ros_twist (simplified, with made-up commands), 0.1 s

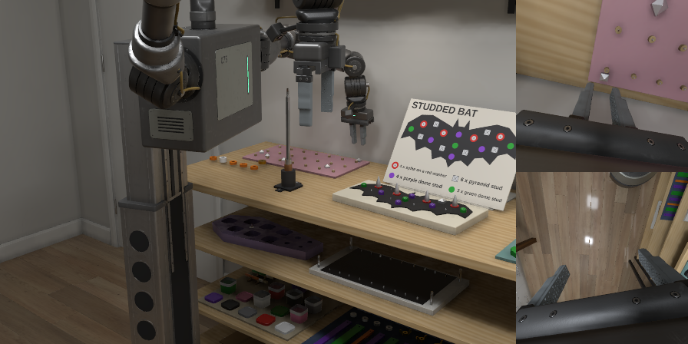R 476 -416 450, 0 0 -100, 0 100 0, 110. L 263 780 92, 5 14 -99, -95 30 0, 27. Base. Camera 804 -1465 679, -37 88 -29, 92 38 -2

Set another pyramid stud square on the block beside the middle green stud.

right_twist: {linear: {x: 0.000, y: 0.000, z: 0.000}, angular: {x: 0.00, y: 0.00, z: 0.00}}
right_gripper: {position: 0.110}
left_twist: {linear: {x: 0.004, y: 0.021, z: -0.078}, angular: {x: 0.03, y: 0.01, z: 0.07}}
left_gripper: {position: 0.027}
cmd_vel: {linear: {x: 0.000, y: 0.000}, angular: {z: 0.00}}
